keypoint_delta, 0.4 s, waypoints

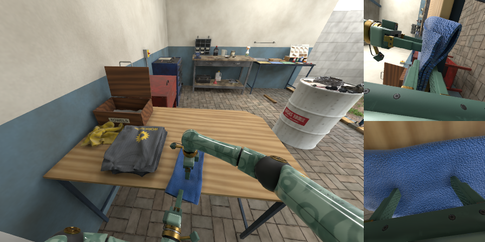R 34 573 372, -2 100 0, 14 0 99, 99. L -5 590 248, 23 1 97, -1 100 -1, 20. Base. Head 0 36. Camera 1397, 0 59 81, 100 0 0

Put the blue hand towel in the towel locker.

R500501499501501510499501492 L500501501500487499499507499 E500500
